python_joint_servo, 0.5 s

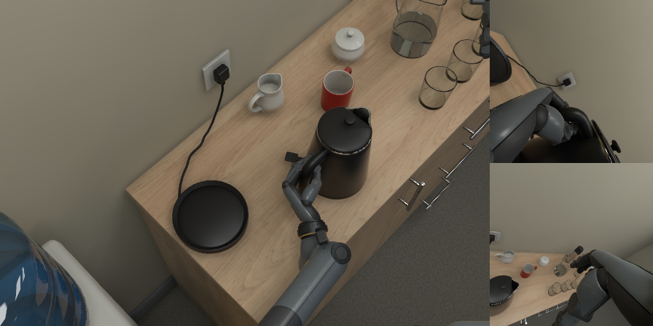R joints 115 44 -68 70 -96 91 -129, 584 22 563, 0 0 -100, 100 0 0, 96, tips 17 -13 122, 29 106 124, 6 107 125, -18 107 121. L joints -7 44 -33 112 101 50 32, 552 250 157, 85 -47 24, -49 -87 7, 0, tips 16 -44 122, 24 -52 125, 6 -51 124, -13 -49 121. Torso joints 767. Camera -29 362 1242, 47 3 -88, 1 -100 -3
right.servo_j([2.008, 0.769, -1.195, 1.213, -1.676, 1.593, -2.259])
right.gripper.move(0.096)
right.move_thumb(0.017, -0.013, 0.122)
right.move_index(0.029, 0.106, 0.124)
right.move_middle(0.006, 0.107, 0.125)
right.move_ring(-0.018, 0.107, 0.121)
left.servo_j([-0.119, 0.771, -0.578, 1.961, 1.766, 0.866, 0.567])
left.gripper.move(0.000)
left.move_thumb(0.016, -0.044, 0.122)
left.move_index(0.024, -0.052, 0.125)
left.move_middle(0.006, -0.051, 0.124)
left.move_ring(-0.013, -0.049, 0.121)
torso.move(0.767)

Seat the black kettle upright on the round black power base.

right.servo_j([2.010, 0.774, -1.193, 1.225, -1.675, 1.596, -2.253])
left.servo_j([-0.133, 0.748, -0.554, 2.004, 1.727, 0.899, 0.693])
left.move_thumb(0.021, -0.067, 0.111)
left.move_index(0.023, -0.034, 0.117)
left.move_middle(0.006, -0.044, 0.121)
left.move_ring(-0.013, -0.048, 0.121)
